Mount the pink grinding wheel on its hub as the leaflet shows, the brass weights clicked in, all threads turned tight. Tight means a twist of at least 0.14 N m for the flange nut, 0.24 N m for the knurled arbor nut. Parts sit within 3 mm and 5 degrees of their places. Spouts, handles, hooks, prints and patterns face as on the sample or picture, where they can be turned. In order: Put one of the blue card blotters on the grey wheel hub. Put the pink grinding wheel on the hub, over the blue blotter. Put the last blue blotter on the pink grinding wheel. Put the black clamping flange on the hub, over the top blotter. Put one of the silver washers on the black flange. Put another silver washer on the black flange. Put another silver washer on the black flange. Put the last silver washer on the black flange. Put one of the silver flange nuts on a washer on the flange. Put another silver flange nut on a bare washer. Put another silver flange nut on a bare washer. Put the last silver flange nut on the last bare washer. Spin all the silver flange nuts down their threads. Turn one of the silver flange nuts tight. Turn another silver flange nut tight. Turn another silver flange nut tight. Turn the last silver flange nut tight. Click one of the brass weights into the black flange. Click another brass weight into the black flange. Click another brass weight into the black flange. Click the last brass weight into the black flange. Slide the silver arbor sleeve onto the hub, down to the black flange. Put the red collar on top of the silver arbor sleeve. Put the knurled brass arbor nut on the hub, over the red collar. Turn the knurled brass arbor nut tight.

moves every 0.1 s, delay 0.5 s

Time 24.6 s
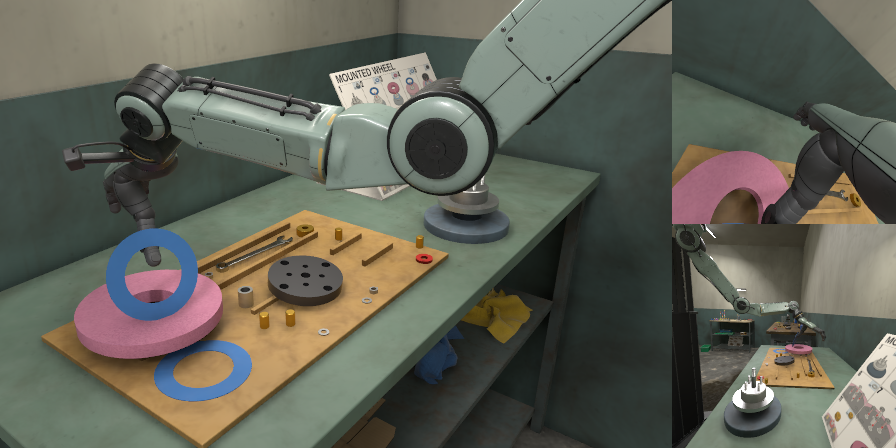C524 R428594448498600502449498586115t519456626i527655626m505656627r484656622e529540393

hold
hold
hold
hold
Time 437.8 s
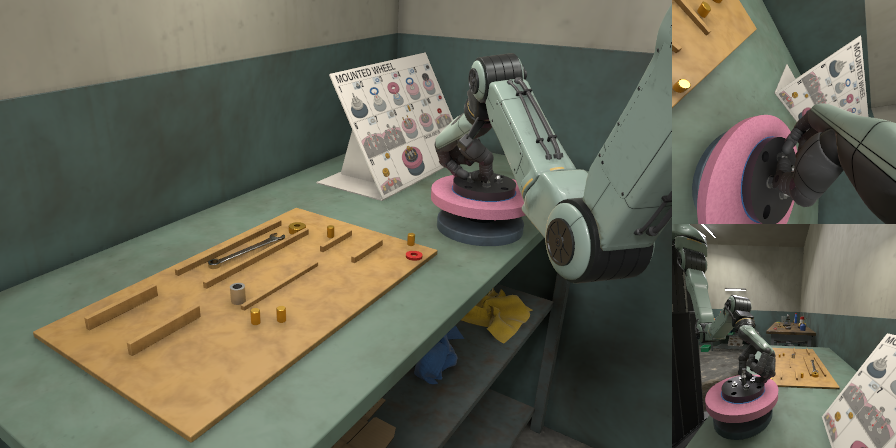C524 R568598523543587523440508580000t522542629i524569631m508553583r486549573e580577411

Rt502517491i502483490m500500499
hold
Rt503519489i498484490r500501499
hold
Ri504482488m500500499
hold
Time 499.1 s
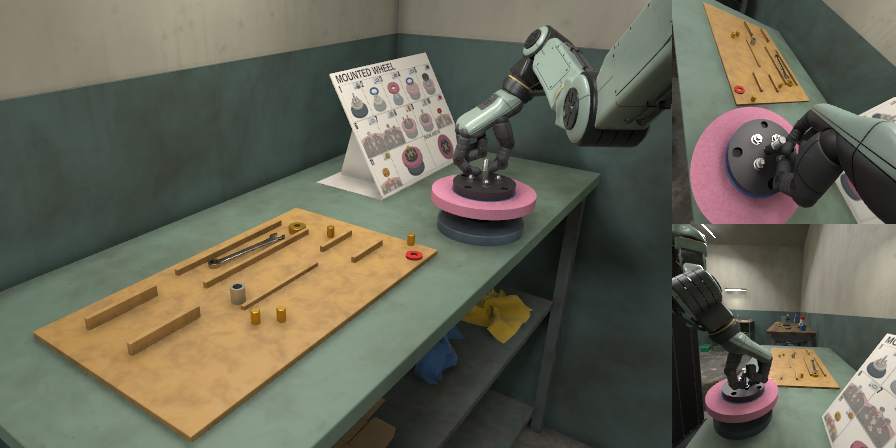C524 R574598529507600499400507502000t521541630i525567632m508552578r487550570e594548449

R502502501501533500500t509533476
R501502501501520500500
hold
hold
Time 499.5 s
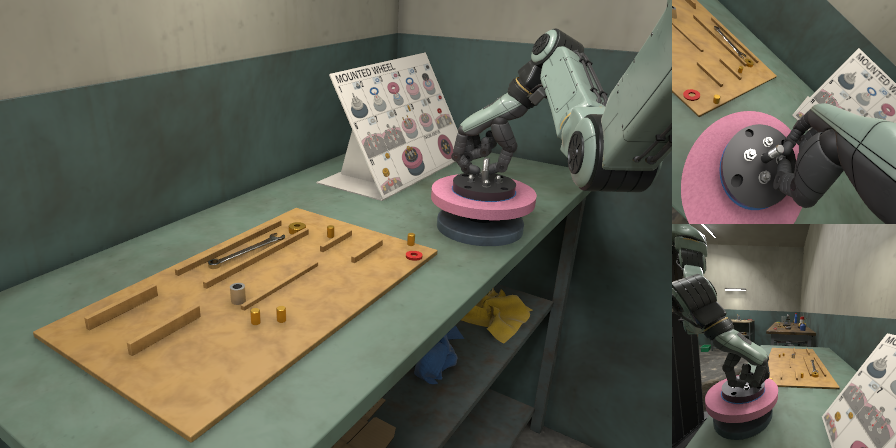C524 R574598529506600496415507551000t520541630i525567632m508554576r486551567e593560438

hold
hold
R500500500500500500500
hold
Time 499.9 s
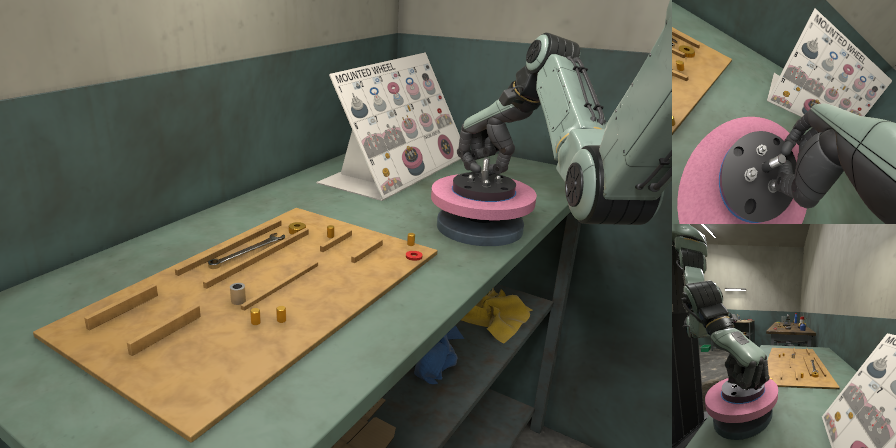C524 R574598529503600494443507582000t518541630i525567632m508554576r486551567e591567429

hold
hold
R499502500t508528481i505475482
R499503500500497499500t503512494i502489494
R498503500499483499500t500499500i500501500
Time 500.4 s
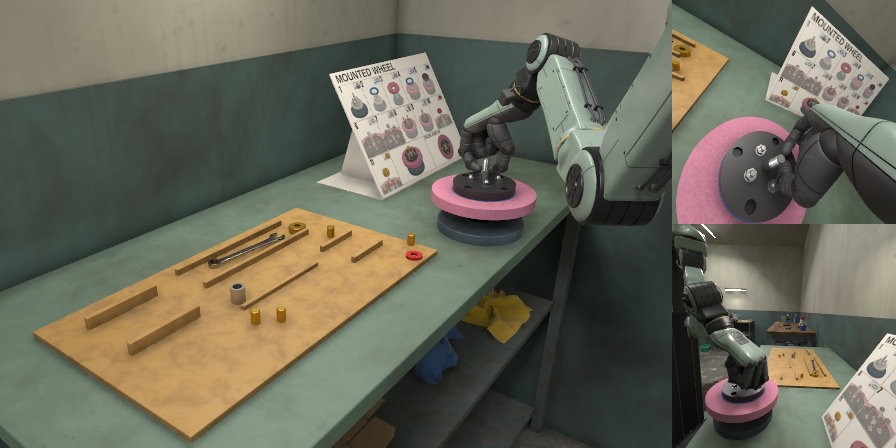C524 R575598529503600494445506583000t519541630i525567632m508554576r486551567e591567429

R498503500499469500500
R498503500500463500500
R498500500500461500500t500498500i500502500
R498499499500461500500t500497500i500503500
R499499500500462500500t501495499i499507499m500499503r500499503
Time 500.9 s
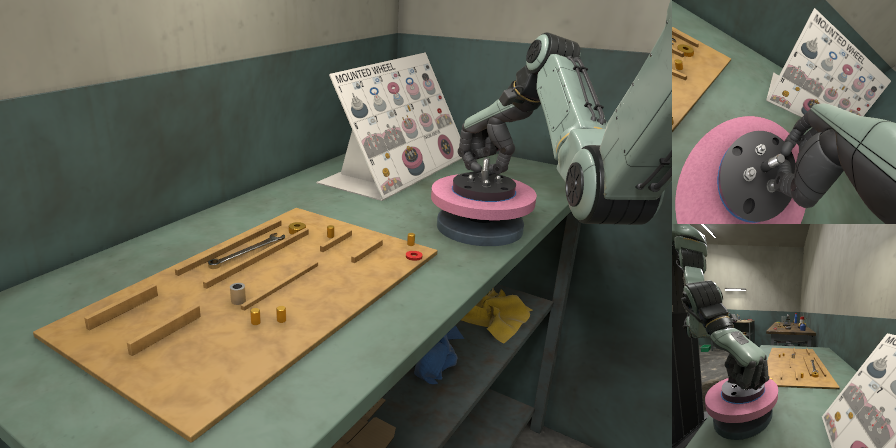C524 R575598529504600495440507580000t520541631i525567632m508554576r486551567e591567430

R499500500500464500500t502497499m500499508r500499506
R499499499499468501500t502501499i499503500m500498509r500499508
R499498499499481501500t502503499m500499508r500499507
Ri500499500m500500506r500499506
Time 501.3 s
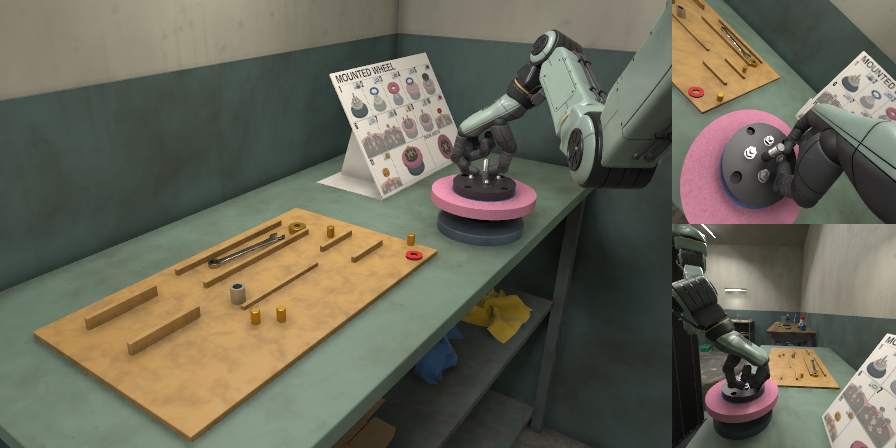C524 R574599529507600497409508542002t519539631i525568632m508554576r486551567e594558440

Rm500500503r500499504
R500500500m500501502r500499503
Rt500501500
hold
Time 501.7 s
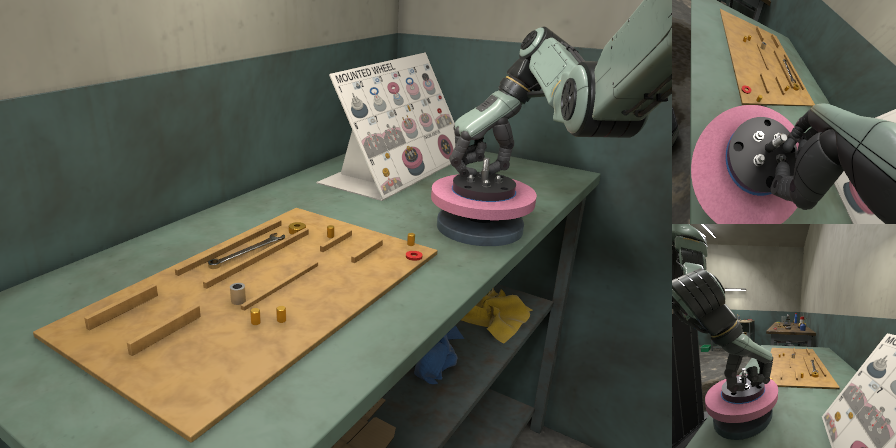C524 R573599529507600500401507484007t521536629i524574631m508552584r487550574e594544452

Rm500500501
hold
hold
R501500500501514499500
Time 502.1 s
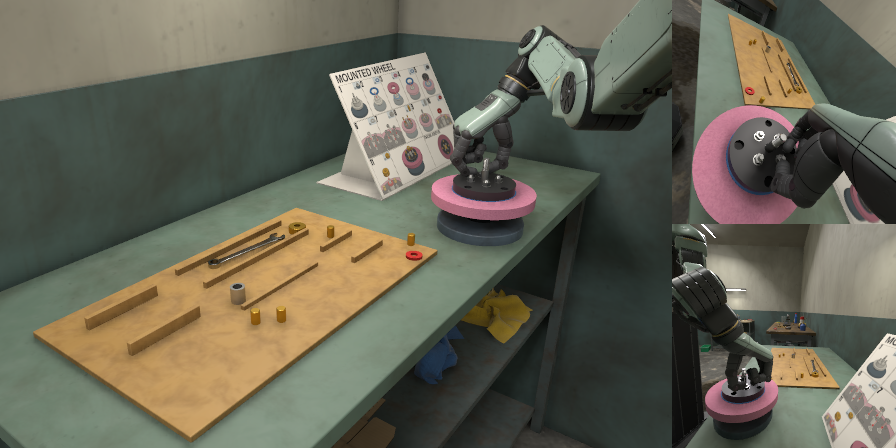C524 R573598529507600501402507483005t522538629i524574631m508552588r487549579e594542454

R501500501501528499500
R502500500500534500500
R502500500500535500500
R501500499501524500500
hold
R500501500500501500500
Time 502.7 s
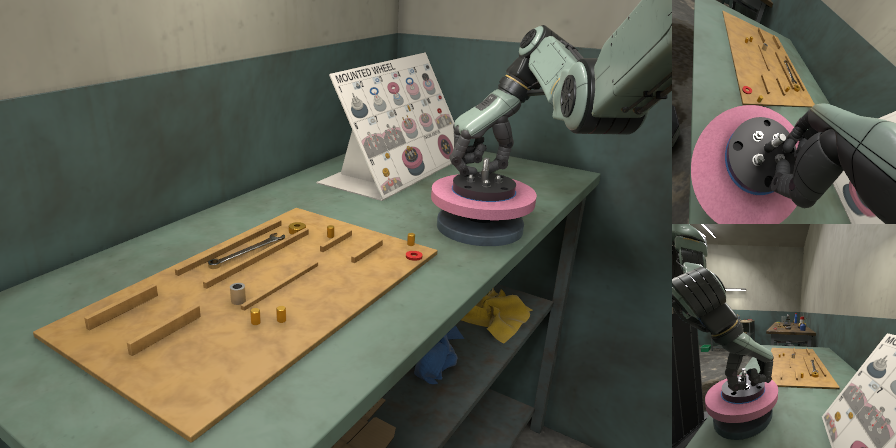C524 R574599530507600500401507492004t522539629i524574631m508552590r487548580e594545452

hold
hold
R500499500
hold
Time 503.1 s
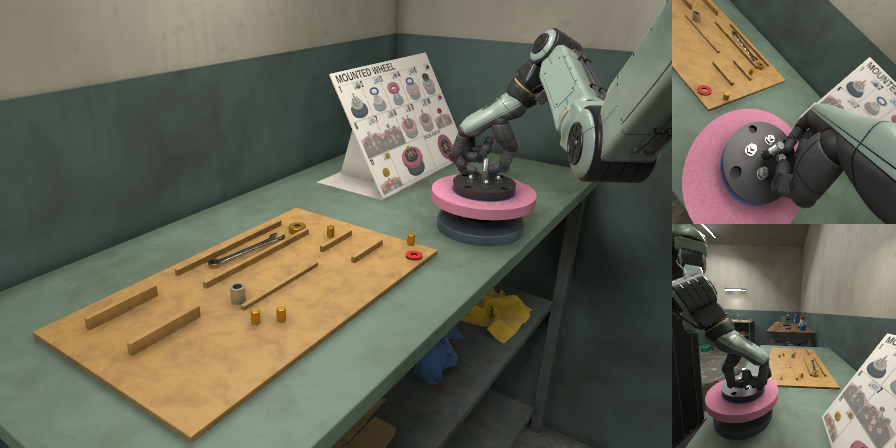C524 R574598529507600497407507537004t522539629i524574631m508552590r487548580e594557441

R500499500
hold
hold
Ri500498500
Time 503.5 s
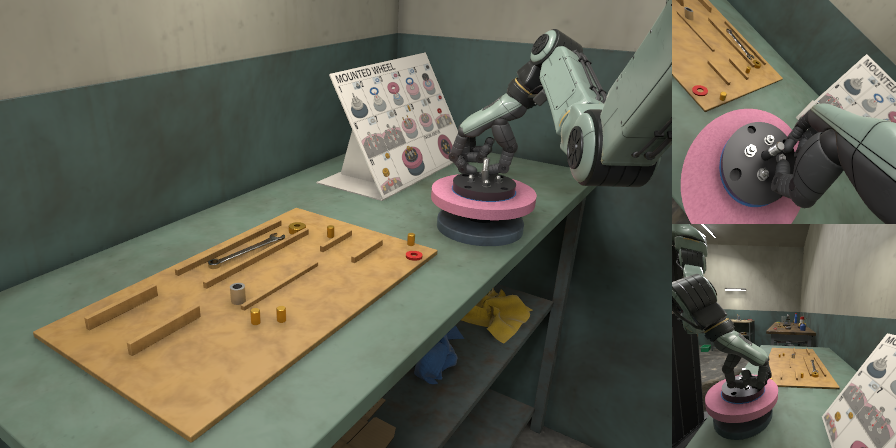C524 R574599529507600497408507538004t522539629i524574631m508552590r487548580e594558440

Rt500504500i500495500
Ri500495500
Rt500504500i501494500
Rt500499500i501494500
Ri501494499
Rt501509495i502491494m500500499r500500499
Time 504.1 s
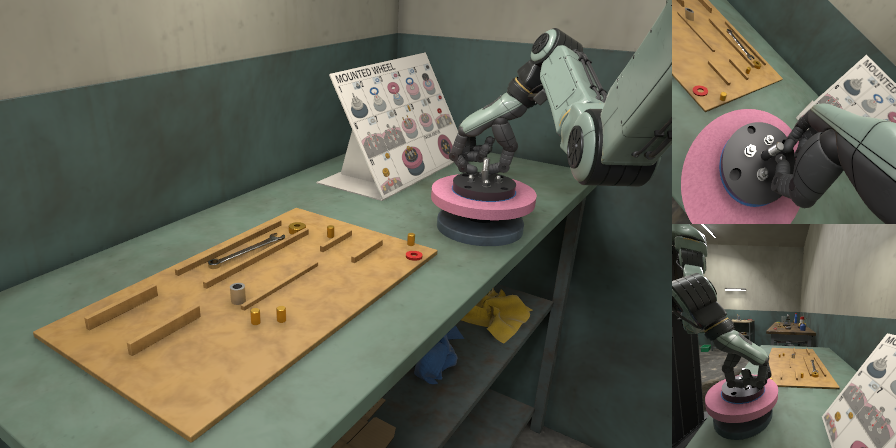C524 R574598529507600497408507538004t522539629i524573631m508552590r487548580e594558441

Rt503522487i504482486m500500496r500500497
Rt505532479i506474478r500500496
Rt505532478i506473477m500500496
Rt506533478i507471477m500500496r500500497
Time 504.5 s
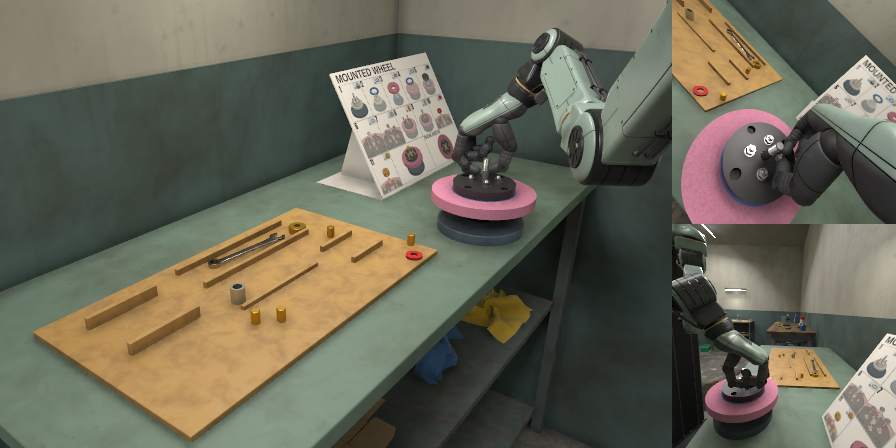C524 R574598530507600498408507538000t522541629i525567632m508552590r487548580e594558441

Ri507471476m500500496r500500497
Rm500500496r500500497
R500501500500501500500m500500496r500501497
R500501500500509500500m500500496r500501497
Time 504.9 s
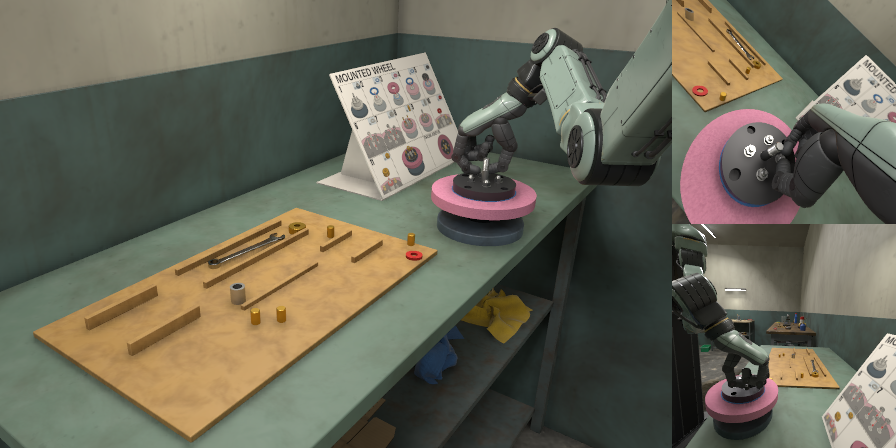C524 R574598530507600497408507538000t522541629i525567631m508552586r487548577e594557441

R501501500500519500500
R501501500500525500500m500501497r500501497
R501501501500527500500
R501501501500527500500
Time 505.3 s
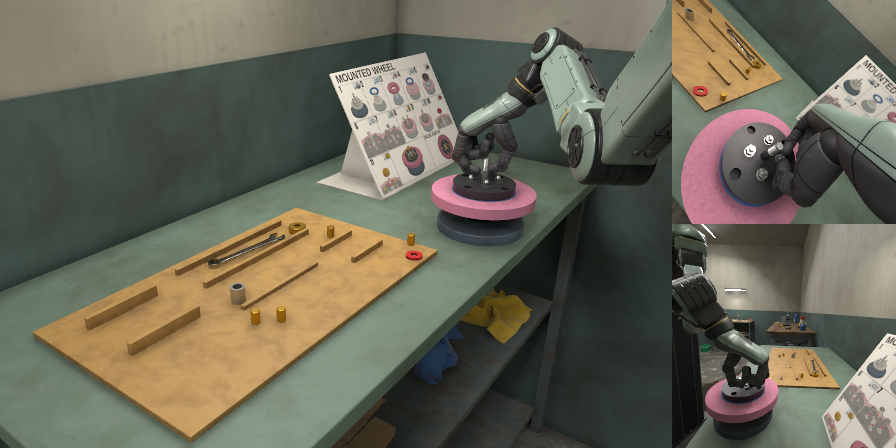C524 R574598529507600497408507538000t522542630i525567632m508553581r487548573e594557441

R501501500501526500500m500501499r500502499
R501501500501518500500
hold
Rt510533475r500500499
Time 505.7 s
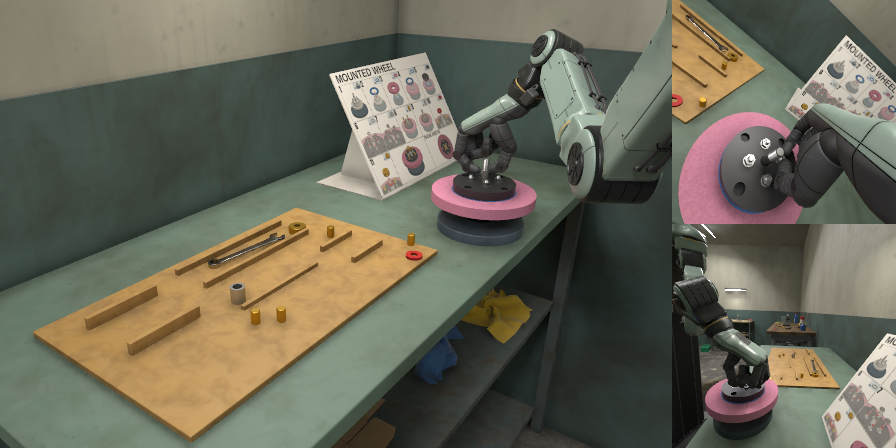C524 R574598529506600495422508563000t519542630i525567632m508553577r487550569e593562436

hold
hold
Rt506522487i504480487
R499502500500497500500t501504498i501496498
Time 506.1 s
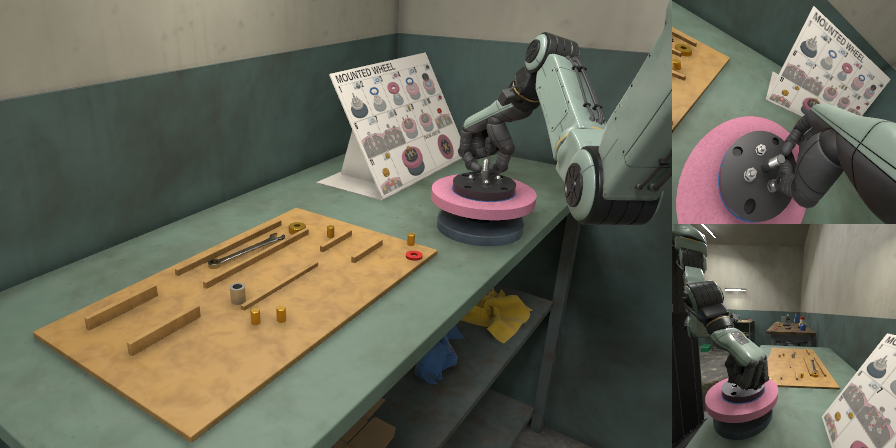C524 R575598529504600494445507583000t518541630i525567632m508554576r487552568e591567430

R498502500499483500500t500499500i500501500r500500501
R498502499499469499500
R498502500500463500500t499499500i499502500
R498500500500461500500t500498500
R498499500500460500500t500495500i500504500
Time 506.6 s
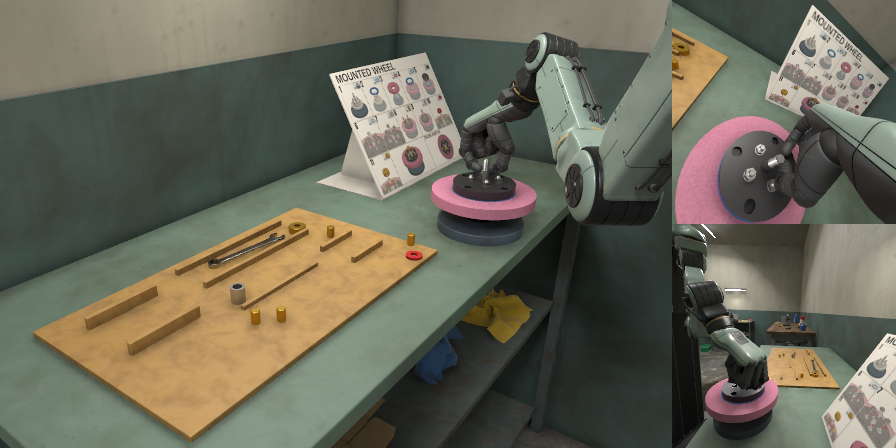C524 R575598529504600494445507583000t519541630i525567632m508554576r487552567e591567429

R499499500500461501500t501495499i499506499m500499506r500498504
R499499499500463501500t502499499m500499507r500499506
R499499499500469500500i500502499m500500507r500499506
R499499499500483500500t502503499m500500507r500499507
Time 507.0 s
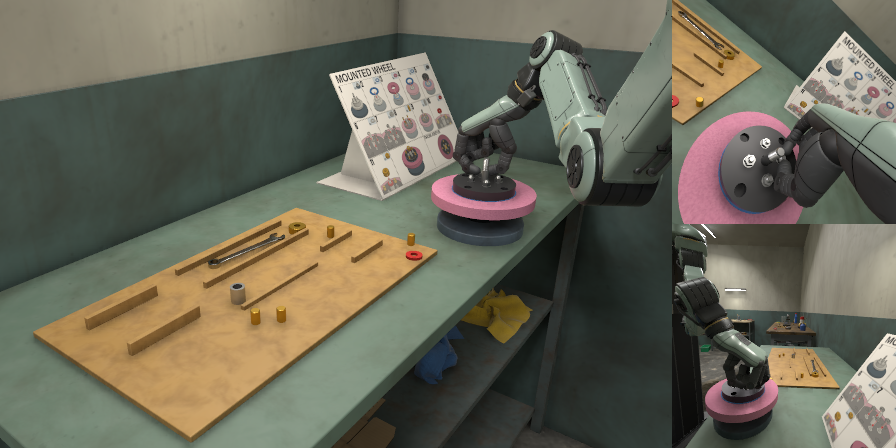C524 R574599529507600495421508561001t519541630i525568632m508554576r487552568e593561437

R500499499500495500500m500499506
Rm500499505r500499504
R500499501
hold
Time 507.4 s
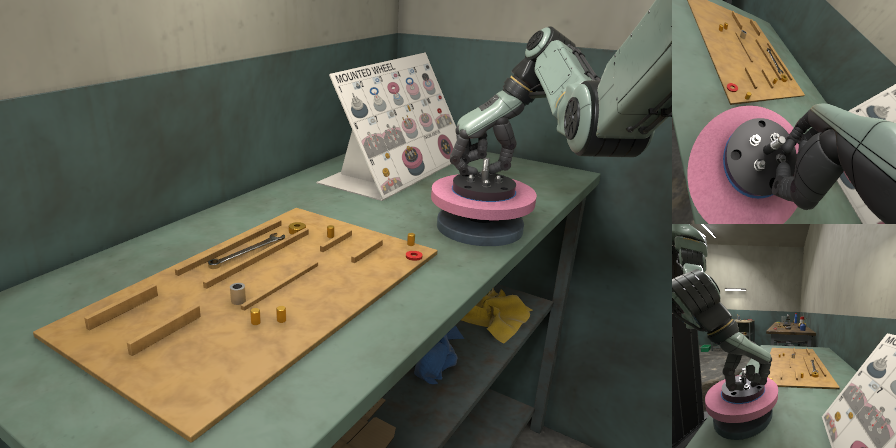C524 R574599529507600501400507498008t520536629i524574631m508553580r487550571e594548449

Rm500500501
Rr500500501
hold
hold
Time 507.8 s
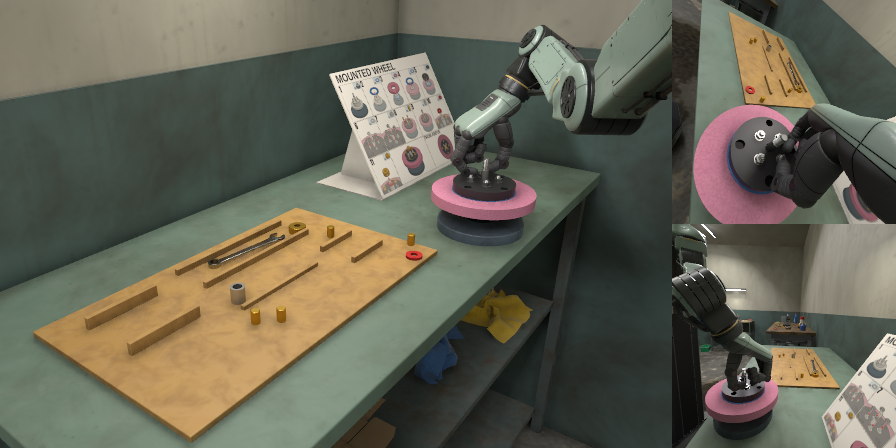C524 R574598529507600502402507483005t522539629i524574631m508552588r487549578e594543453

hold
hold
R500501500
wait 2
R500500500499516500500
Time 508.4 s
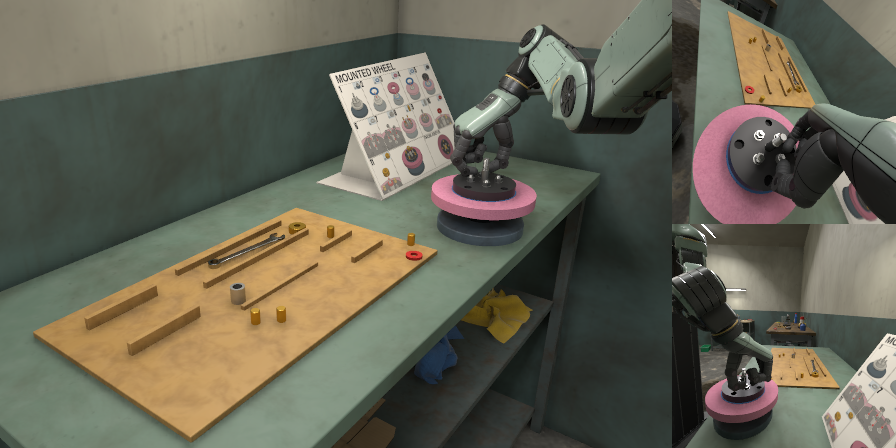C524 R574598529507600502402507483005t522539628i524574631m508552589r487549580e594543453

R501500500499531500500
R501501499500537500500
R501500500500539500500
R501500500500529501500
R501500500501512500500
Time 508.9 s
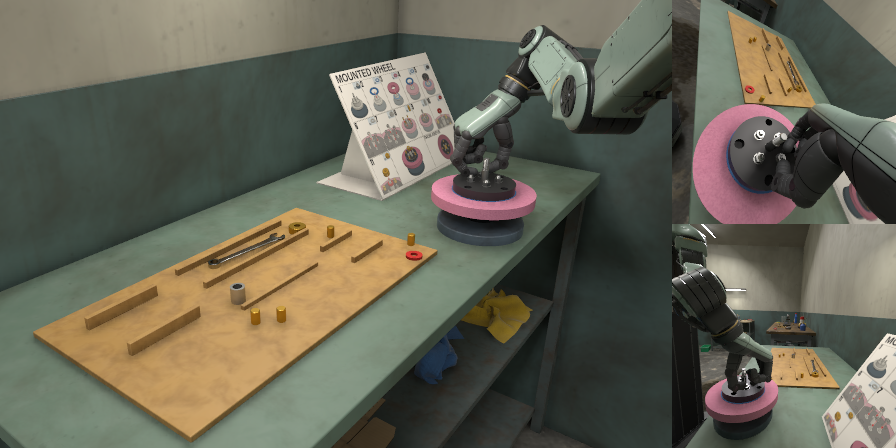C524 R574599529507600502402507483005t522539628i524574631m508552589r487549580e594543453

hold
R500501500500500500500
hold
R500500500
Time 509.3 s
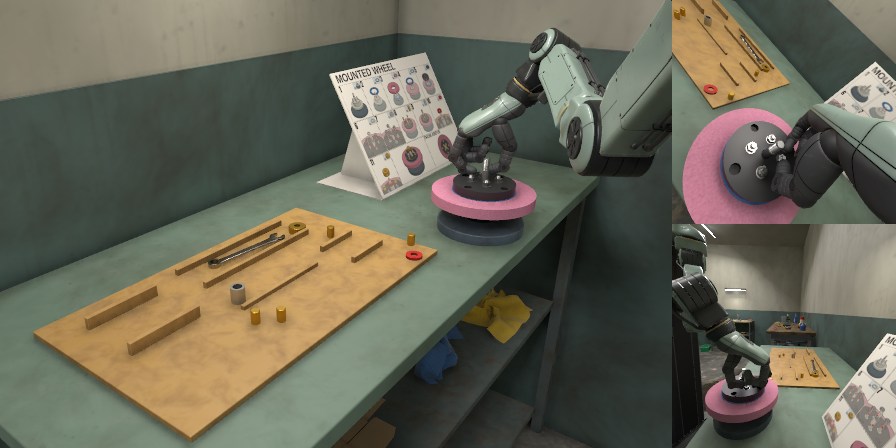C524 R574599529507600497407508536005t522539628i524574631m508552589r487549580e594557441

Rt500503500i500496500
Rt500504500i500495500
Ri500495500
Rt501499500i501495500
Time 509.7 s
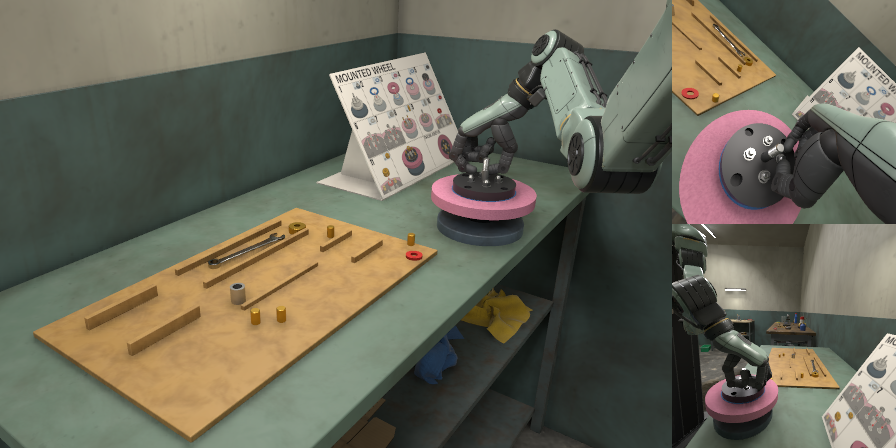C524 R574599529506600497412507546005t522539628i524574631m508552589r487549580e594559439

Ri501495500
R499500500t500498500i500495500
Rt500504498i500497497m500500499r500500499
Rt500505498m500500498r500500498
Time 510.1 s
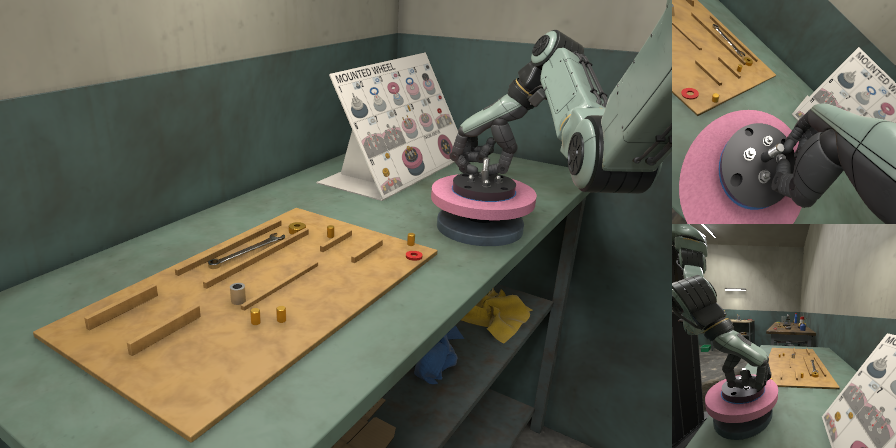C524 R574599529506600497412507546002t522540629i524571631m508552589r487549580e594559439

Rt501507498i501496497m500500497r500500497
Rt501507498i501494498
Rt501507498m500500498r500500498
Rt501508497i501493497m500500497r500500498
